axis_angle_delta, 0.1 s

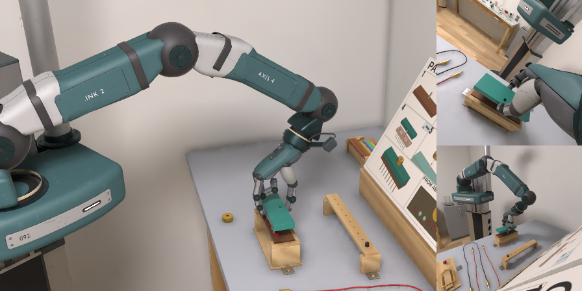R 255 477 102, 15 -10 -98, -54 -84 0, 25, tips 15 19 124, 15 73 125, 6 44 63. Base. Camera 1064 -379 837, -67 59 -44, 68 73 -6

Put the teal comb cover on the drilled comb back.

position: 0.0 0.0 -0.4; rotation: 0.56 -0.66 0.51 0.2; gripper: 0.9; thumb: 0.1 1.1 -0.2; index: 0.1 -1.2 -0.2; middle: 0.0 0.0 0.0
base: 0.0 0.0 0.0
